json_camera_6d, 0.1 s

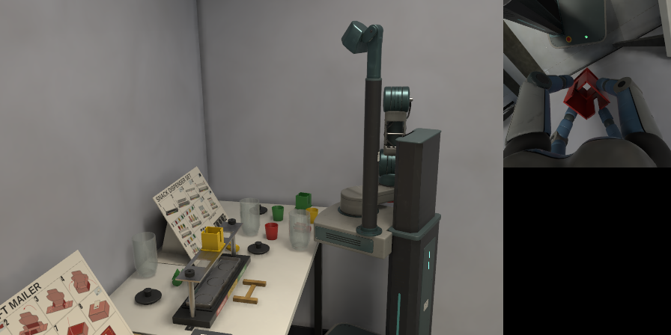R 614 67 2147, 3 96 28, -1 -28 96, 71, tips 0 -45 158, 36 0 162, 0 45 158, -35 0 162. Base. Camera 851, -4 -96 -28
{"arm": {"position": [0.614, 0.067, 2.147], "rotation": [-0.999, 0.034, 0.004, -0.005, -0.278, 0.961], "gripper": 0.071, "thumb": [0.000, -0.045, 0.158], "index": [0.036, 0.000, 0.162], "middle": [0.000, 0.045, 0.158], "ring": [-0.035, 0.000, 0.162]}, "base": [0.000, 0.000, 0.000]}

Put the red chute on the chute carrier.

{"arm": {"position": [0.614, 0.066, 2.147], "rotation": [-0.999, 0.034, 0.004, -0.005, -0.278, 0.961], "gripper": 0.071, "thumb": [0.000, -0.045, 0.158], "index": [0.028, 0.000, 0.160], "middle": [0.000, 0.045, 0.158], "ring": [-0.028, 0.000, 0.160]}, "base": [0.000, 0.000, -0.004]}
